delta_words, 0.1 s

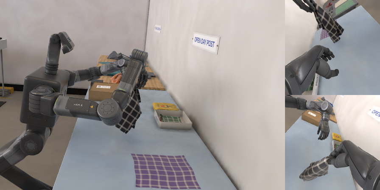R -7 349 1372, -10 98 16, 24 -14 96, 0, tips 15 37 125, 20 51 126, 4 47 126, -13 47 122, -27 49 109. L -70 483 1615, -6 100 -3, -43 0 90, 45, tips 15 -16 124, 21 -77 125, 4 -77 125, -13 -77 122, -27 -79 109. Base. Camera 674, 3 28 96, 100 -10 0

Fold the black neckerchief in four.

R left 3 down 22 away 3 tipnear 2 ccw 2 tipright 1t503521492i499488495m501494497r500501500l500501500 L left 3 down 7 near 8 cw 3 close 1t500499500i500500500m500500500r500500500l499500501 B500500500
